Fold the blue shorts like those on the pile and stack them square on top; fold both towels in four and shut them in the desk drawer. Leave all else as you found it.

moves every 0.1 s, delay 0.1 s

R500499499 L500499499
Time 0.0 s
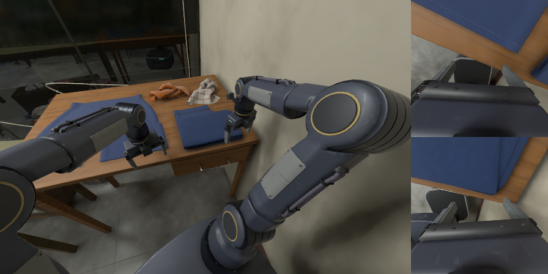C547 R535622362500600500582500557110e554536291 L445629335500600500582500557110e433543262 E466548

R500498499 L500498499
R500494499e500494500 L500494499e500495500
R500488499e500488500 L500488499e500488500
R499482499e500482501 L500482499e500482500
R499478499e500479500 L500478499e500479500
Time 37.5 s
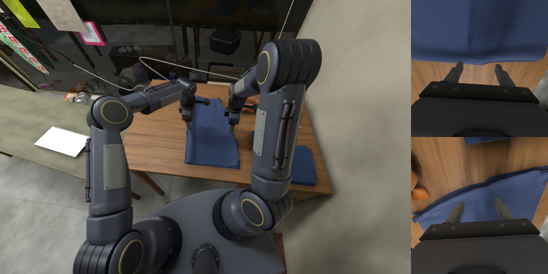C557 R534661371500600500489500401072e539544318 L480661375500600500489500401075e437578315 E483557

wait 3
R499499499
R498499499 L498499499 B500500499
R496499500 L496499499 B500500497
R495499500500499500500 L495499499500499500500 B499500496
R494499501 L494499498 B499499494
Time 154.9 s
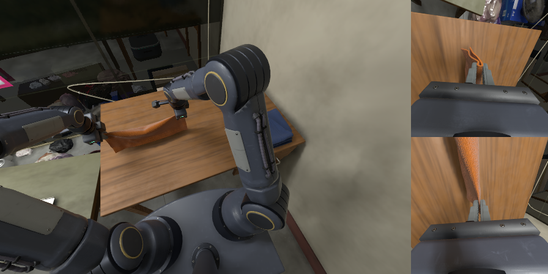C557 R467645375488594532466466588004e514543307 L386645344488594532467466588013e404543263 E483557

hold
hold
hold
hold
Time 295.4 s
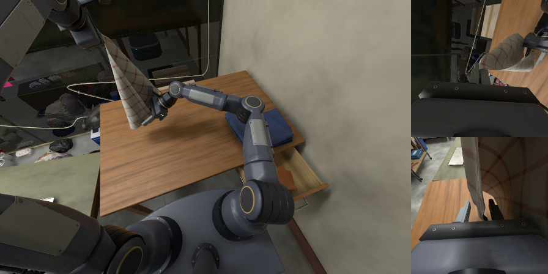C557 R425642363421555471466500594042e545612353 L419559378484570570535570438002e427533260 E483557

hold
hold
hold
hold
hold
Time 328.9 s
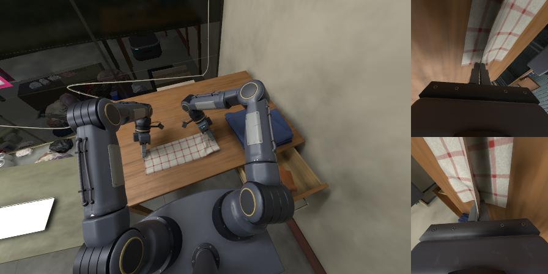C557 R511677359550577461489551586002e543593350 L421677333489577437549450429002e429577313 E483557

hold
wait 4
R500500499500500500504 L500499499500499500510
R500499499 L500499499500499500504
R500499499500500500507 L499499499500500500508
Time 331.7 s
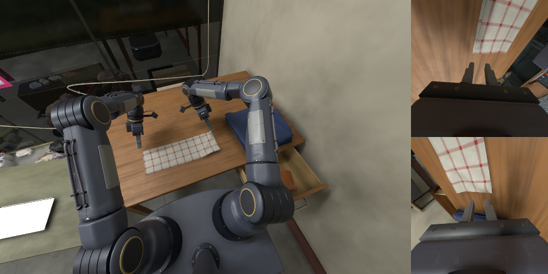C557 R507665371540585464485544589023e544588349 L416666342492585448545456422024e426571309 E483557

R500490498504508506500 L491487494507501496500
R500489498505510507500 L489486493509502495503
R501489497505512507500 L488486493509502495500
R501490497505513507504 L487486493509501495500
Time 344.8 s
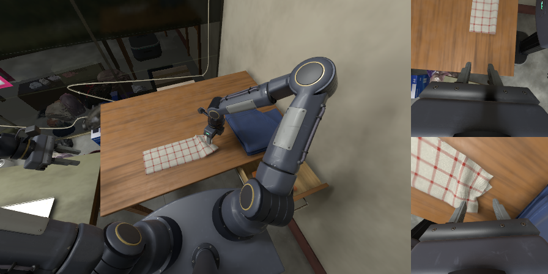C557 R510669356496600501555501583061e569562331 L378635311549585519536500407038e396545252 E483557

R503496498500483500505
R503497498500483500500
R502498498499483500500
R501498499499485500500
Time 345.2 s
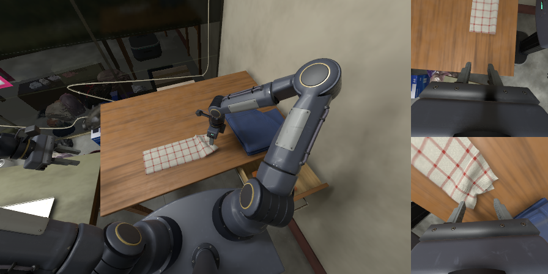C557 R511668355496600500531501595066e572563331 L378635311549585519536500407038e396545252 E483557

R501499499500487500503
R501500499500487500500
R501502498500487500500
R501505499500488500500
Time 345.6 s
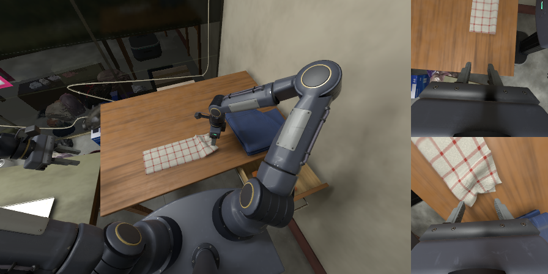C557 R511667355496600498510502599069e573564331 L378635311549585519536500407038e396545252 E483557

R502507499500488500500e503511506
R502509499500489500500
R501509499500490500503
R500510499500493500500
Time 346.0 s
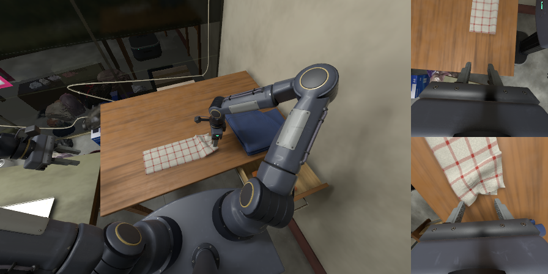C557 R512670355497600498492502600069e574568333 L378635311549585519536500407038e396545252 E483557

R500509500500496500500
R500509499500498500500
R501509499
R501509499
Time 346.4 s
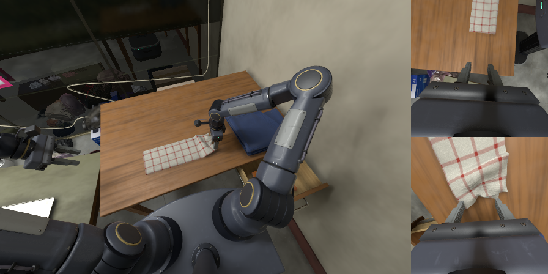C557 R512675355497600497484503599072e574571335 L378635311549585519536500407038e396545252 E483557

R500509500
R500508499
R501507499
R501504500500500500497
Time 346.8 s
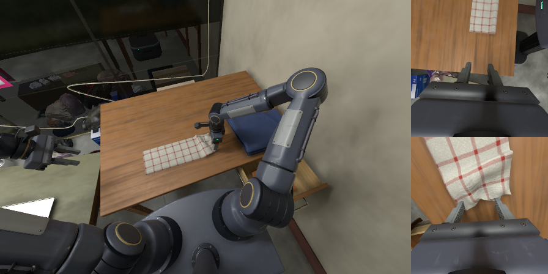C557 R512679355497600497484503599072e573573337 L378635311549585519536500407038e396545252 E483557

R500502500500500500509
hold
hold
R501500499500500500490
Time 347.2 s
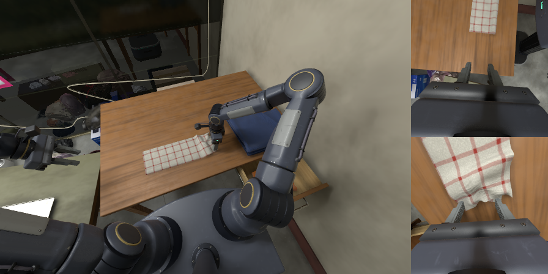C557 R512680355497600497484502599072e572574338 L378635311549585519536500407038e396545252 E483557

hold
hold
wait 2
R500500499500500500510
hold
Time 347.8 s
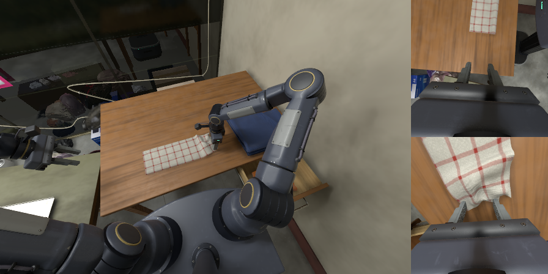C557 R512680355497600497484502599062e572574338 L378635311549585519536500407038e396545252 E483557

hold
hold
hold
hold
R501501499500500499500
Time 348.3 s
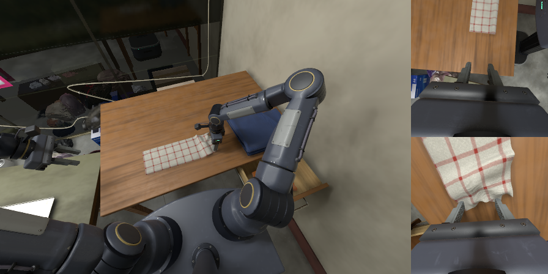C557 R512680355497600497484502599072e572573338 L378635311549585519536500407038e396545252 E483557

R500501499500500497500
R500502499500500496500
R500502499501500497503
hold
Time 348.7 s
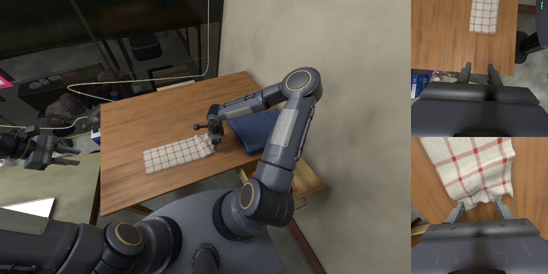C557 R511680355501600498484502599072e570573339 L378635312549585519536500407038e396545252 E483557

R500502500500500499508
R500502501
R500502502499500500516
R500502503
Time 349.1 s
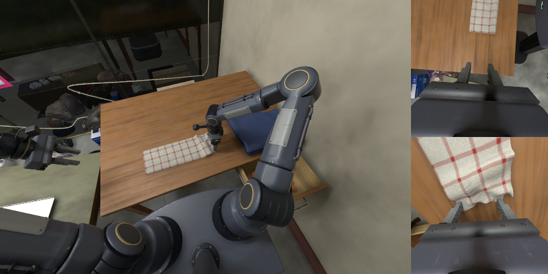C557 R511680356502600499484501599086e569573339 L378635312549585519536500407038e396545252 E483557

R500502503500500500507
R500502503
R500502503499500500506
R500502504
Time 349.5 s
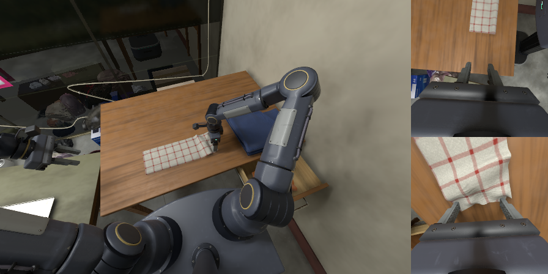C557 R511680357502600499484501599100e569573339 L378635312549585519536500407038e396545252 E483557

R501502503499500500503
R501502502
hold
hold
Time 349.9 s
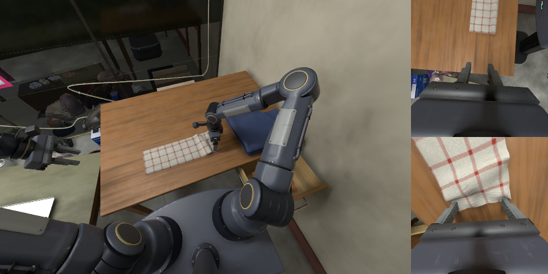C557 R511680358501600499484501599103e569574340 L378635312549585519536500407038e396545252 E483557

hold
R500498499500501500500
R499492499499503500497
R497483498499504501500e504494495
R496476498500505502500e506490492
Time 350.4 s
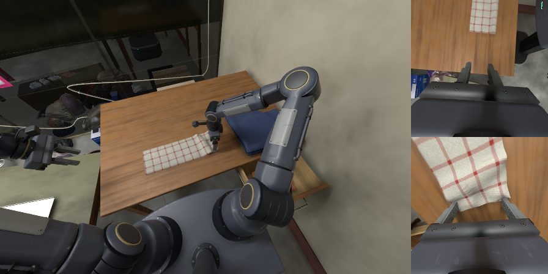C557 R510678358501600498487502599103e569573339 L378635311549585519536500407038e396545252 E483557

R496473498500506503500
R496474498499506502500
R496480498499505502500
R497486499500504501500
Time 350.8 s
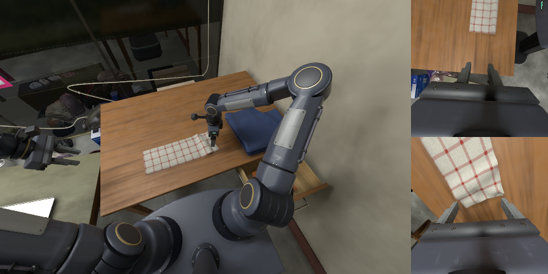C557 R508667358498600498496502600100e571568335 L378635311549585519536500407038e396545252 E483557

R500493499
hold
hold
hold
R499500498500501501500
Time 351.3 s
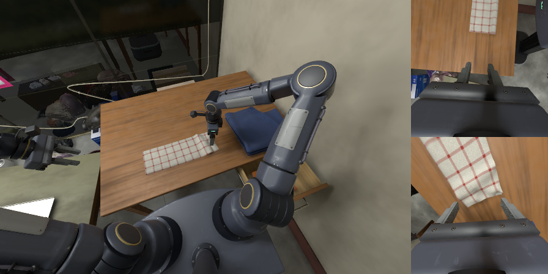C557 R508665358497600498498502600100e571565333 L378635311549585519536500407038e396545252 E483557

R497500498500503501500
R494500497500505500500
R491500496500507500497
R489500495501510500500
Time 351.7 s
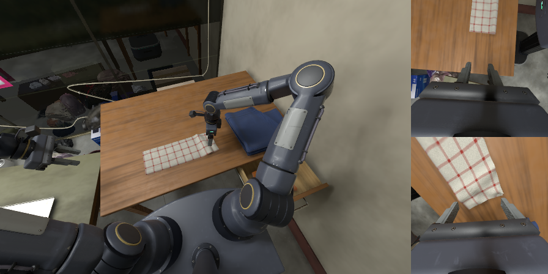C557 R505665357497600498504502600100e570565333 L378635311549585519536500407038e396545252 E483557

R487500494501512500500
R484500493500514500500
R482500492500515500496
R481500492500517500500e483500505
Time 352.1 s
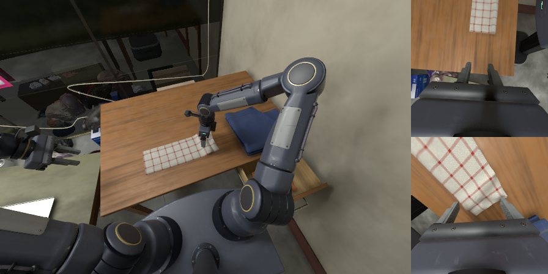C557 R499665354497600499523501597093e565564335 L378635311549585519536500407038e396545252 E483557

R480501491500518500500e482501506
R479501491501518500500e480500505
R479501491501518500495
R478501491500519500500
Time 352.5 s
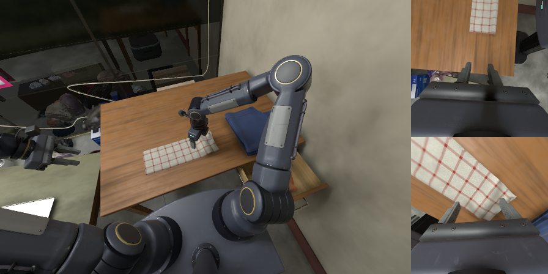C557 R490666351497600501548500588088e557564336 L378635311549585519536500407038e396545252 E483557

R479501491500519500500
R479501491500519500500
R480501491501518500495
R482502492501517500500
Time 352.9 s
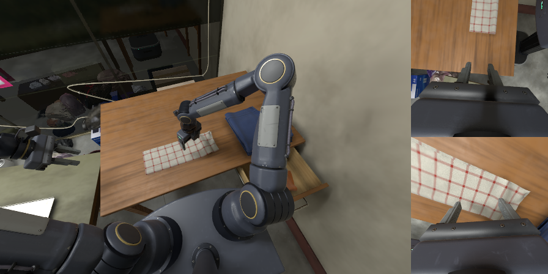C557 R481666347498600502571500571083e547563337 L378635311549585519536500407038e396545252 E483557

R483502493500516500500
R485502494500515501500
R486502494500513501497
R489503495500511500500
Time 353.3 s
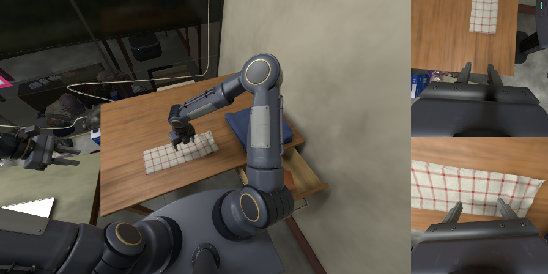C557 R473668344498600503585500552080e538562337 L378635311549585519536500407038e397545252 E483557

R492504496500509500500
R493507496500508500500
R495510497499507500500e491509505
R496513498499505500500e492511507
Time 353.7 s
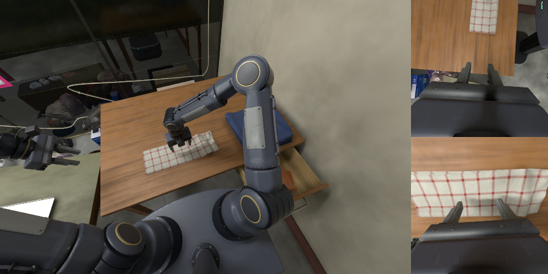C557 R469670343499600503592500540080e532563337 L378635311549585519536500407038e397545252 E483557

R498514498499504500500e492511506
R499513498
R500511499
R501510500
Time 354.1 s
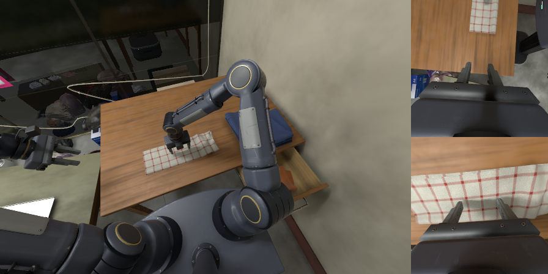C557 R468676342499600501593500536080e529567339 L378635311549585519536500407038e397545252 E483557

R502510499
R501508499
R501506500
hold
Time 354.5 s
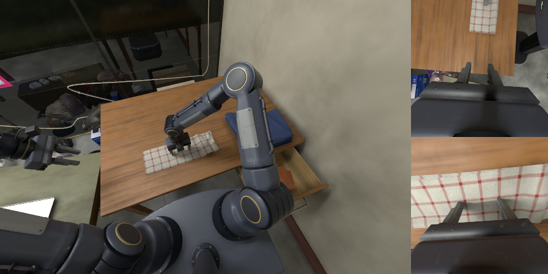C557 R468680342499600501593500536080e527570340 L378635311549585519536500407038e397545252 E483557

R501502500500500500497
L501499500
hold
hold
hold
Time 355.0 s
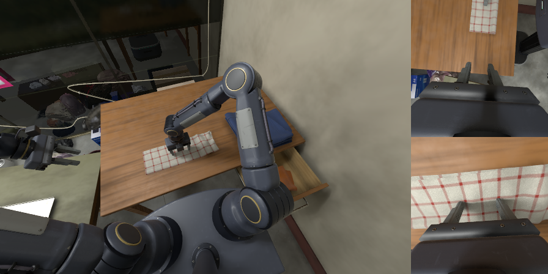C557 R468680342499600501593500536077e527570341 L378635312549585519536500407038e396545252 E483557

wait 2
R502502499500500500497
R502502499500500500496
R502502500500500500509
hold
R502502499500500500497
hold
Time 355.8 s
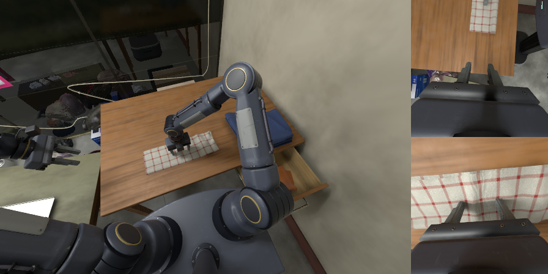C557 R468680342499600501593500536073e527570341 L378635312549585519536500407038e396545252 E483557

hold
hold
R502502500500500500492
hold
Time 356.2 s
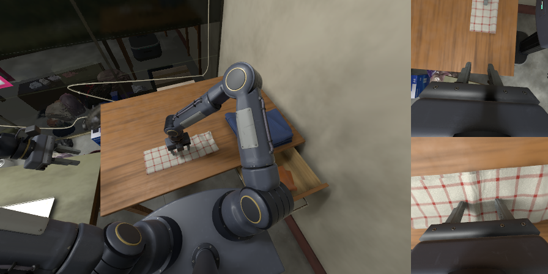C557 R468680342499600501593500536071e527570340 L378635312549585519536500407038e396545252 E483557

R501502499500500500503
hold
R502502500500500500492
R502502500500500500490
